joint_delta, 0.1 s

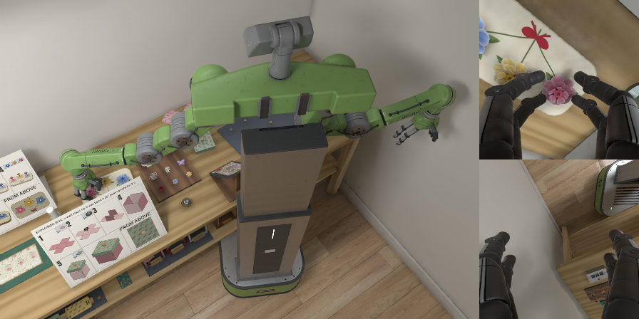R joints 90 -16 92 43 106 164 -74, 78 -608 274, 0 -1 -100, 0 100 -1, 126, tips 18 -74 147, 18 74 147, -18 74 147, -18 -74 147. L joints 88 40 3 45 146 106 24, 104 750 53, 0 0 -100, -82 57 0, 37, tips 18 27 147, 18 -26 146, -18 -26 147, -18 26 147. Torso joints 795. Base. Camera -792 218 1602, 54 -7 -84, -12 -99 0

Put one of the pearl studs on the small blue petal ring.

R500501499500500500500500m500500500 L488446552564455588463500t500499501i500499501m500500500r500500500 B500500500
